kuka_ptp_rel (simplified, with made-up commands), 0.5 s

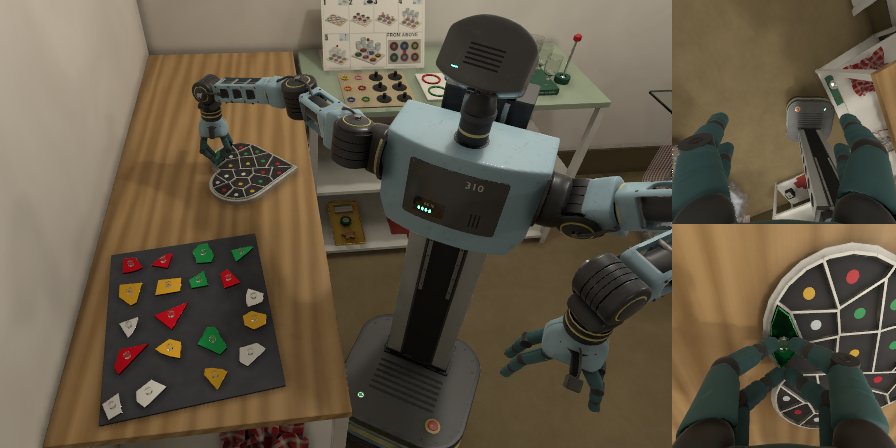R joints 100 135 -107 48 -85 80 -27, -94 -741 42, 6 4 -100, -51 86 0, 10, tips 19 -13 131, 19 13 131, -19 7 129, -19 -7 129. L joints -23 130 37 114 -53 82 -48, 405 245 285, 0 0 -100, 0 -100 0, 112, tips 19 66 131, 19 -66 131, -19 -66 131, -19 66 131. Torso joints 674. Base. Camera 919 79 995, -66 -27 -70, -41 91 4

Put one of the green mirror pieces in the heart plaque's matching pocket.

R: PTP_REL {A1 0.57, A2 -0.33, A3 -0.65, A4 -0.80, A5 0.03, A6 -0.32, A7 -0.40}
R: GRIP(0.0)
R: SET_thumb({thumb_x 0.1, thumb_y -2.6, thumb_z 0.8})
R: SET_index({index_x 0.0, index_y 4.4, index_z 1.6})
L: PTP_REL {A1 -0.01, A2 0.08, A3 0.05, A4 -0.02, A5 0.05, A6 0.00, A7 0.05}
